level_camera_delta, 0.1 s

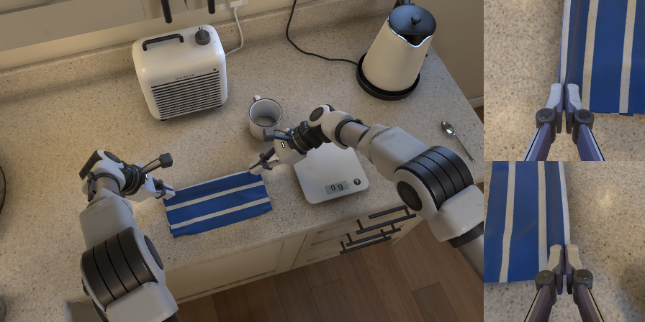R 33 949 461, -71 68 -18, -23 1 97, 2. L -188 950 396, 45 88 16, 34 0 -94, 2. Camera 992, 0 89 45, 100 0 0

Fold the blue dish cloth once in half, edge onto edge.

R496512512501501498506 L497511512501498500515
